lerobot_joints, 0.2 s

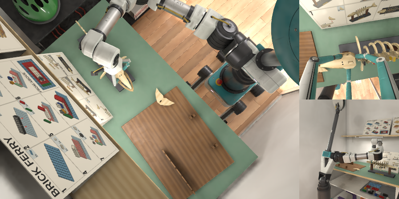R joints 131 73 -91 93 -82 111 -26, 543 -411 142, -1 1 -100, -68 -74 0, 51, tips 0 -33 199, 27 15 199, -28 15 199. Torso joints 130. Base. Camera 624 -103 1468, -8 -9 -99, -73 68 0
{"j1.pos": 131.1, "j2.pos": 73.0, "j3.pos": -90.6, "j4.pos": 93.1, "j5.pos": -81.7, "j6.pos": 111.0, "j7.pos": -25.8, "grip.pos": 29, "thumb_x.pos": 0.0, "thumb_y.pos": -33.2, "thumb_z.pos": 199.0, "index_x.pos": 26.8, "index_y.pos": 15.0, "index_z.pos": 199.1, "middle_x.pos": -28.5, "middle_y.pos": 15.0, "middle_z.pos": 198.9, "t1.pos": 129.8, "forward.pos": 0.0, "left.pos": 0.0, "turn_left.pos": 0.0}

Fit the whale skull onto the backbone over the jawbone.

{"j1.pos": 131.1, "j2.pos": 73.0, "j3.pos": -90.6, "j4.pos": 93.1, "j5.pos": -81.7, "j6.pos": 110.9, "j7.pos": -25.8, "grip.pos": 32, "thumb_x.pos": 0.0, "thumb_y.pos": -33.8, "thumb_z.pos": 199.0, "index_x.pos": 29.8, "index_y.pos": 16.5, "index_z.pos": 199.2, "middle_x.pos": -29.8, "middle_y.pos": 16.5, "middle_z.pos": 199.0, "t1.pos": 129.8, "forward.pos": 0.1, "left.pos": -0.1, "turn_left.pos": 0.0}
